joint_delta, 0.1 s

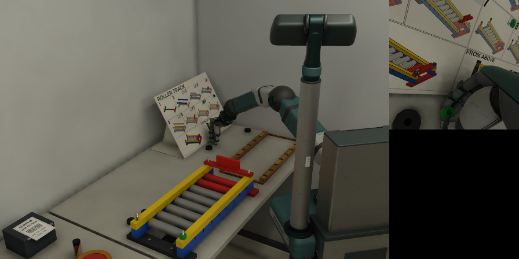R joints -19 55 64 23 12, 759 261 18, -2 13 -99, 99 16 0, 13, tips 13 31 124, 24 59 126, 6 60 125. Torso joints 499. Base. Camera -1142 654 955, 90 -14 -41, -17 -99 -2

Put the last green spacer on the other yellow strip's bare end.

R490463529507504487t503513497i498492497m500495498 B500500500
